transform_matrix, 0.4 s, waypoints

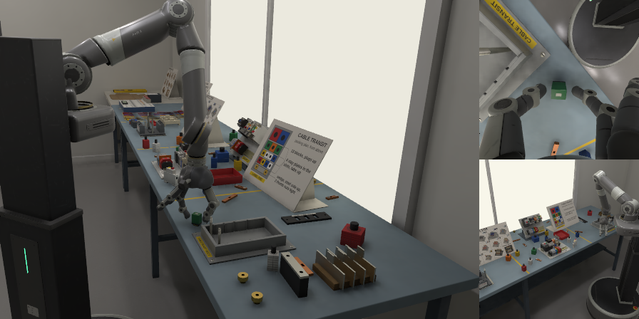R 200 -365 42, 0 0 -100, 0 100 0, 48, tips 0 -36 175, 30 124 158, 0 35 178, -30 125 157. Base. Camera -879 -976 608, 88 38 -29, 40 -92 3
matrix: -1.000 -0.001 -0.003 0.200 -0.001 1.000 0.003 -0.365 0.003 0.003 -1.000 0.042; gripper: 0.048; thumb: 0.000 -0.036 0.175; index: 0.030 0.124 0.158; middle: 0.000 0.035 0.178; ring: -0.030 0.125 0.157
base: 0.000 0.000 0.000

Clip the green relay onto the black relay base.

matrix: -1.000 -0.012 0.007 0.200 -0.012 1.000 0.000 -0.365 -0.007 0.000 -1.000 0.042; gripper: 0.026; thumb: 0.000 -0.025 0.176; index: 0.030 0.125 0.156; middle: 0.000 0.022 0.178; ring: -0.030 0.125 0.156
